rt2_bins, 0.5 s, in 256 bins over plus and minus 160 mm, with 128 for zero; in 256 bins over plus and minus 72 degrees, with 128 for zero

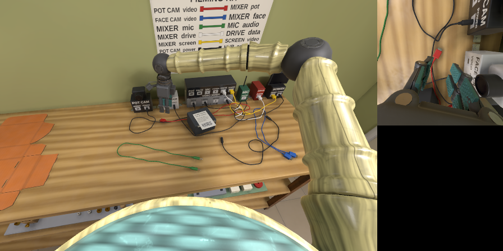R 730 154 104, 0 6 -100, 99 -10 0, 42. Base. Head 3 48. Camera 129 4 634, 67 3 -75, 5 -100 0

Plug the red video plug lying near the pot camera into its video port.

0 129 130 127 128 128 130 158 128 128 128 128 128
